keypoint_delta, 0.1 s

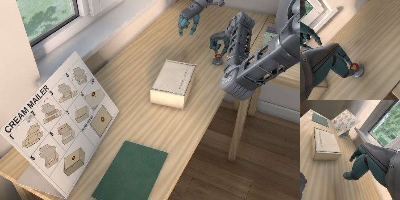R 151 721 1293, -18 98 -12, -83 -21 -51, 28, tips 15 17 124, 15 76 125, 6 44 74, -10 41 66. L 308 814 1267, 0 100 0, 69 0 -72, 9, tips 15 -29 124, 15 -62 125, 6 -44 74, -10 -40 66. Base. Camera 873, -2 66 75, 100 2 0

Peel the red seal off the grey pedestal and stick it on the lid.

R500500500496499498504501503t500500500i500500500m500500500r500500500 L501505501503500497497500503t500499501i500497501m500500501r501500500 B500500500
